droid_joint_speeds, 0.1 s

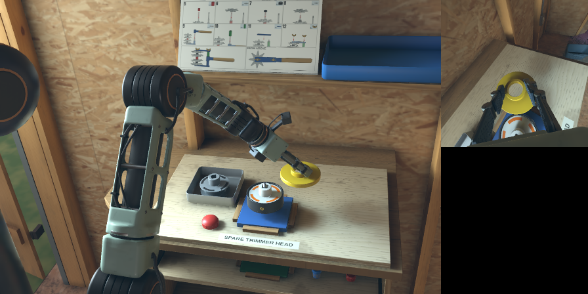R joints -15 33 -10 98 -54 25 -94, 696 -25 164, 57 -34 -74, -52 -85 -1, 51. Torso joints 356. Camera -363 -487 940, 71 48 -52, 52 -85 -8

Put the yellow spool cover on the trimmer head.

[-0.32, -0.42, -0.08, 0.59, -0.28, -0.16, 0.31, 0.72, 0.000]
